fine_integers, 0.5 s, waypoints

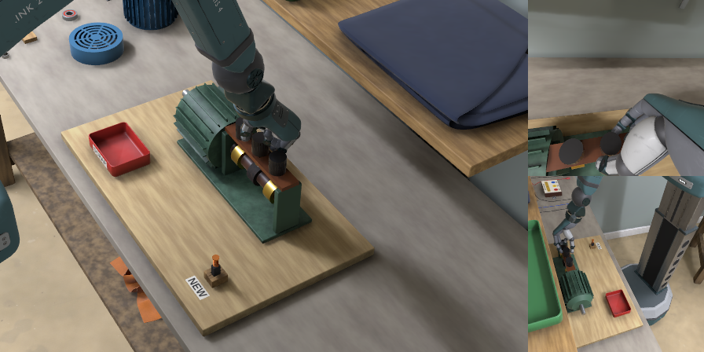R 653 0 1021, 7 51 -86, 59 -71 -37, 22, tips 15 21 125, 15 72 125, 7 43 74. Camera -200 -739 1979, 56 48 -68, 67 -74 3
65296,-38,102091,-25161,-8000,-3129,2205,1494,2071,12455,1484,7217,12496,666,4336,7406

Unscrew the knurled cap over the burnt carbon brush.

65374,-11,102070,-25011,-9205,-2142,186,1540,2953,12271,1580,6286,12415,666,4344,7426
